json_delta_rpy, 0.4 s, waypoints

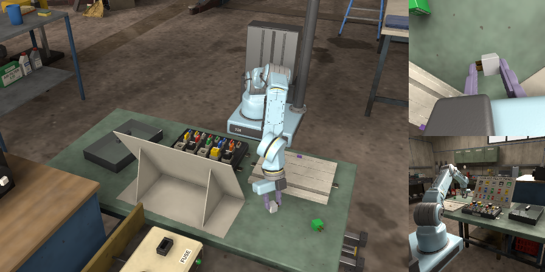R 728 284 43, 21 25 -94, 76 -65 0, 35. Base. Camera 1688 454 941, -76 -34 -56, -41 91 -1

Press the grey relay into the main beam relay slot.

{"arm": {"position": {"x": -133.7, "y": 7.9, "z": 18.7}, "rotation": {"roll": -0.4, "pitch": 0.6, "yaw": 6.2}, "grip": 0.00}, "base": {"forward": 0.0, "left": -0.1, "turn_left": 0.0}}
